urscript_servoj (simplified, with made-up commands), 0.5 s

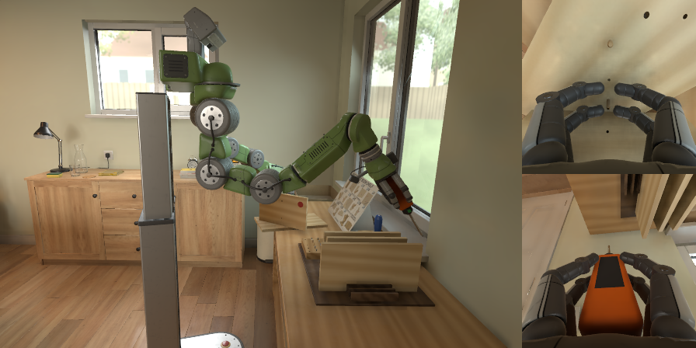R joints 25 -4 69 68 46 -123 -51, 582 -419 1115, 54 -20 -82, 34 94 0, 28, tips 18 -21 144, 18 23 145, -18 27 146, -18 -24 145. L joints 25 32 24 17 31 -95 136, 539 403 760, -9 -8 -99, 69 -72 0, 12, tips 18 14 131, 18 -14 131, -18 -14 131, -18 14 131. Torso joints 756. Base. Camera -29 -1131 1362, 25 95 -20, 97 -26 1
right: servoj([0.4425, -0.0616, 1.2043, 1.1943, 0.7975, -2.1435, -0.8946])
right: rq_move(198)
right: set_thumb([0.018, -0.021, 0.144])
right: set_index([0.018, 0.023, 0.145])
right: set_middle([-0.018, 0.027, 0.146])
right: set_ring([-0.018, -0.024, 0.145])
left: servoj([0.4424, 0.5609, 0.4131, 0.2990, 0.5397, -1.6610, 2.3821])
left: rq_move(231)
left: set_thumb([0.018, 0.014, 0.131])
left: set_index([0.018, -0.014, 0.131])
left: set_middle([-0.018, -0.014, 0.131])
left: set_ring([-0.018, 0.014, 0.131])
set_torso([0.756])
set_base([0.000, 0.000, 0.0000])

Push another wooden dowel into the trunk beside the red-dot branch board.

right: servoj([0.4421, -0.0622, 1.2067, 1.1946, 0.7986, -2.1458, -0.8929])
right: rq_move(227)
right: set_thumb([0.018, 0.014, 0.125])
right: set_index([0.023, -0.026, 0.113])
right: set_middle([-0.013, -0.025, 0.115])
right: set_ring([-0.013, 0.025, 0.114])
left: servoj([0.4412, 0.4932, 0.5022, 0.3144, 0.5607, -1.7096, 2.4056])
left: rq_move(230)
